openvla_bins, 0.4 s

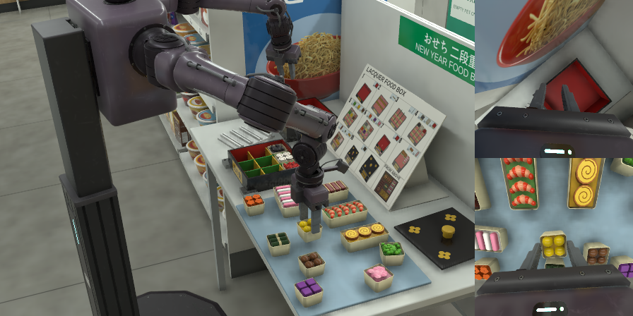R 183 162 1520, 6 87 50, 37 44 -82, 51. L 176 -294 2113, 20 67 72, 89 18 -42, 30. Base. Camera 980, -6 -87 -50

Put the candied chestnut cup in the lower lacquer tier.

114 77 148 127 130 129 117 128 128 127 128 128 128 70 128 128 128
